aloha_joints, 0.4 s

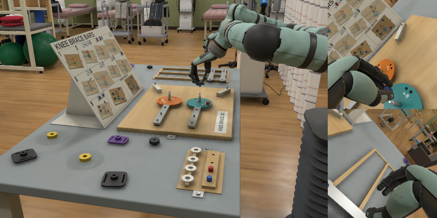R joints 50 83 -11 104 99 -93 58, 581 -393 119, 0 0 -100, 100 -1 0, 34, tips 12 16 104, 18 62 105, 3 63 105. L joints 114 42 -81 98 94 -96 114, 594 5 100, -1 0 -100, -100 -1 1, 4, tips 12 -31 105, 20 -47 106, 5 -50 105. Torso joints 119. Base. Camera 482 1092 432, 21 -90 -37, -98 -22 -1
[1.995, 0.738, -1.406, 1.710, 1.639, -1.680, 1.988, 0.05, 0.012, -0.031, 0.105, 0.020, -0.047, 0.106, 0.005, -0.050, 0.105, 0.872, 1.440, -0.187, 1.808, 1.731, -1.627, 1.005, 0.42, 0.012, 0.016, 0.104, 0.018, 0.062, 0.105, 0.003, 0.063, 0.105, 0.119, 0.000, 0.000, 0.000]

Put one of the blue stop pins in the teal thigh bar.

[1.963, 0.678, -1.422, 1.670, 1.576, -1.652, 2.004, 0.00, 0.013, -0.038, 0.102, 0.020, -0.044, 0.104, 0.005, -0.047, 0.104, 0.871, 1.441, -0.186, 1.809, 1.732, -1.627, 1.005, 0.42, 0.012, 0.016, 0.104, 0.018, 0.062, 0.105, 0.003, 0.063, 0.105, 0.119, 0.000, 0.000, -0.001]
